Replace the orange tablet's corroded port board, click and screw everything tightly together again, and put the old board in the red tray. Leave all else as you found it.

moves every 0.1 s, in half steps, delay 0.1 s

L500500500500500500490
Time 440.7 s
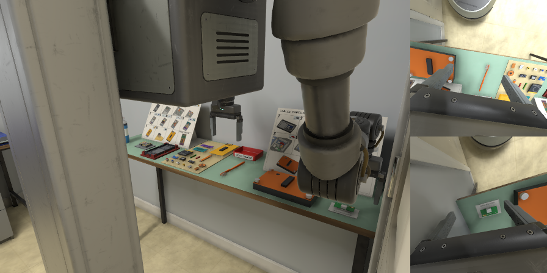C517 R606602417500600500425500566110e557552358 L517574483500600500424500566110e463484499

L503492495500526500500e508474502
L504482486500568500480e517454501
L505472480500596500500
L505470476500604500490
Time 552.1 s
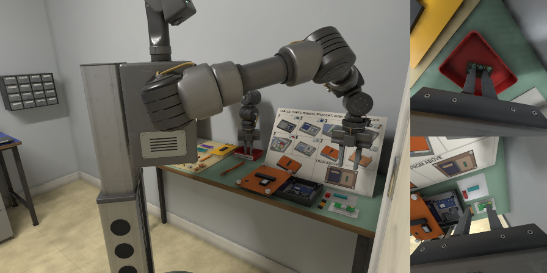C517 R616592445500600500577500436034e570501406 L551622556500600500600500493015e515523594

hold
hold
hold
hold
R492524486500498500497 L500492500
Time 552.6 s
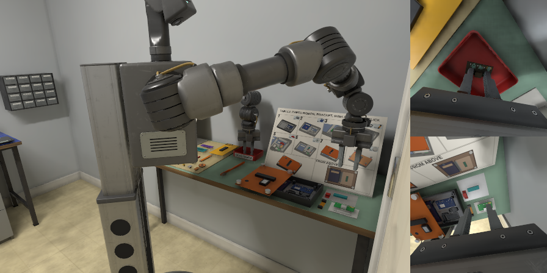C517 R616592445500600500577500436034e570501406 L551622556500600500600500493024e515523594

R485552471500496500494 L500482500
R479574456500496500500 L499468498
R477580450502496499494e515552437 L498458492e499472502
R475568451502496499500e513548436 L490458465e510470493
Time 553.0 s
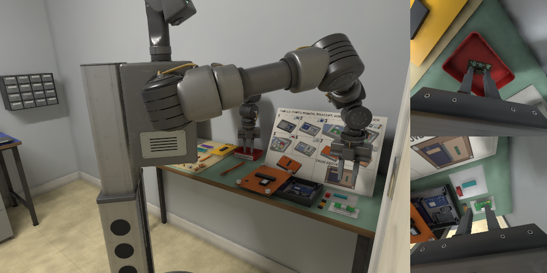C517 R612606437500600500578500438024e573509396 L551616556500600500600500493024e514519595

R479544456500496500500e508530450 L477464436e527476478
R488520472e503510474 L470474411
L467484399
L468488395
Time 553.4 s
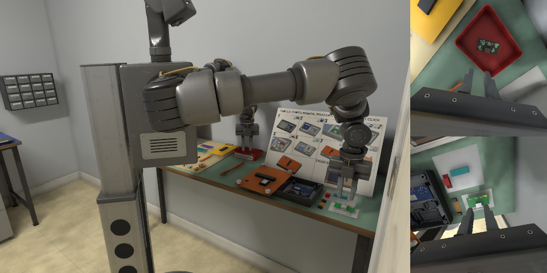C517 R609612431500600500580500439024e574512389 L545611539501600500600499493024e523515588

L472488396
L485486411
L497482432
L502488462
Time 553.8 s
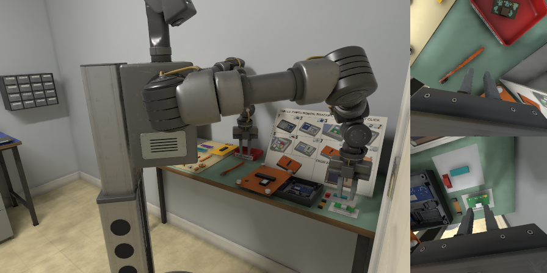C517 R610612431500600500580500439024e574512389 L542608520500600501600500493024e536514574

hold
R499500502
hold
hold
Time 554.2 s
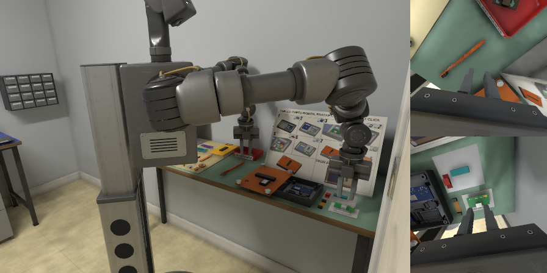C517 R609612431500600500580500439024e574512389 L542607518500600500600500493024e537513573

hold
R499504498
R499510498
R502522499500498500500
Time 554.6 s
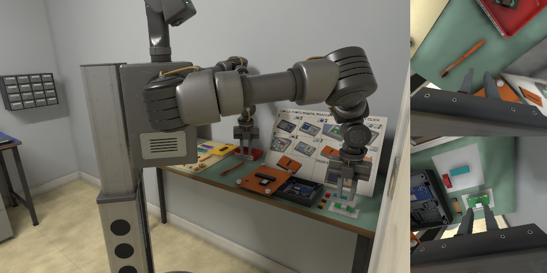C517 R609613431500600500580500439024e574513389 L542607518500600500600500493024e537513573

R502532499
R500532500
R500526500
R500516500
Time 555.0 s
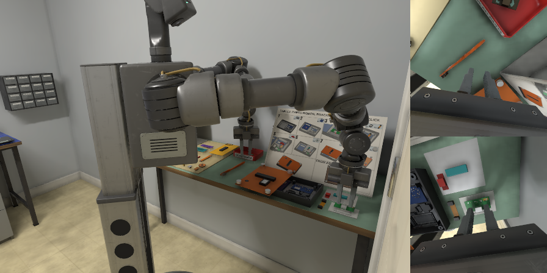C517 R610619431500600500580500440024e575518390 L542607518500600500600500493024e537513573

R500508500
hold
R498502501
R498500501500500500476
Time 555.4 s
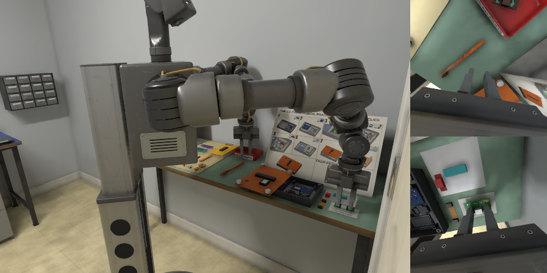C517 R610621431500600500580500440024e575519391 L542607518500600500600500493024e537513573

R500500500
hold
hold
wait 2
R500492500
